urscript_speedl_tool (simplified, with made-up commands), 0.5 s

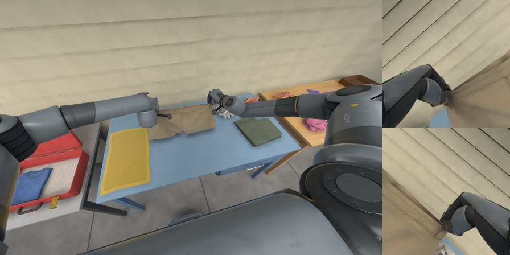R 115 517 611, -18 87 45, -32 -49 81, 0, tips 14 41 123, 24 48 124, 6 53 125, -13 48 121. L -198 510 531, -9 90 43, 19 43 -88, 0, tips 16 -36 125, 24 -51 125, 6 -51 126, -13 -48 120. Base. Head -14 52. Camera 1687, 0 78 62, 100 0 0

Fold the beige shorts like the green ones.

right: speedl(in_tool([0.011, -0.125, 0.035, 0.05, 0.02, -0.03]), a=5)
right: rq_move(255)
right: set_thumb([0.000, 0.000, 0.000])
right: set_index([0.000, 0.000, 0.000])
right: set_middle([0.000, 0.000, 0.000])
right: set_ring([0.000, 0.000, 0.000])
left: speedl(in_tool([0.004, 0.126, 0.042, -0.04, -0.01, -0.01]), a=5)
left: rq_move(255)
left: set_thumb([0.000, 0.000, 0.000])
left: set_index([0.000, 0.000, 0.000])
left: set_middle([0.000, 0.000, 0.000])
left: set_ring([0.000, 0.000, 0.000])
set_base([0.000, 0.000, 0.000])
set_head([0.00, 0.00])
